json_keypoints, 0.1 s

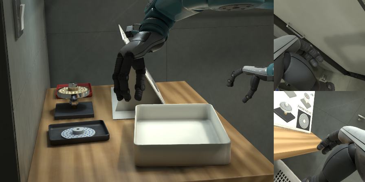R 401 -228 50, 54 1 -84, 78 -38 50, 70, tips 15 4 125, 21 89 125, 4 90 125. L 398 504 223, -6 25 -97, 4 -97 -25, 50, tips 15 -14 124, 21 -79 125, 4 -79 125. Base. Camera -61 1247 465, 49 -83 -26, -86 -51 -2
{"right": {"points": [335.6, -230.0, 150.7, 366.0, -211.3, 27.7, 435.9, -245.5, 72.5], "thumb": [15.2, 4.4, 124.6], "index": [21.1, 88.9, 125.0], "middle": [4.1, 89.5, 125.3]}, "left": {"points": [405.1, 473.3, 338.4, 399.3, 469.8, 213.6, 396.6, 537.3, 231.4], "thumb": [14.9, -14.3, 124.3], "index": [21.1, -79.1, 125.3], "middle": [4.1, -79.2, 125.0]}, "base": [0.0, 0.0, 0.000]}

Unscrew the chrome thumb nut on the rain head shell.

{"right": {"points": [336.1, -231.0, 150.3, 366.5, -212.2, 27.3, 436.4, -246.4, 72.0], "thumb": [15.3, 4.3, 123.9], "index": [21.1, 89.0, 125.0], "middle": [4.1, 89.7, 125.3]}, "left": {"points": [405.6, 472.0, 338.8, 399.8, 468.7, 214.0, 397.1, 536.2, 231.9], "thumb": [14.7, -14.1, 124.5], "index": [21.1, -79.3, 125.3]}, "base": [44.2, -28.3, -0.043]}
